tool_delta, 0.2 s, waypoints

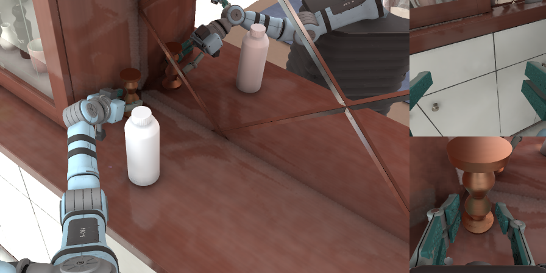R -157 807 941, 34 47 82, 93 -1 -38, 52. L -646 907 699, 81 17 57, 55 16 -82, 120. Camera 1767, 5 70 71, 100 -7 0

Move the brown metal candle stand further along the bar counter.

R500500520500500501500 L500500500500500500500
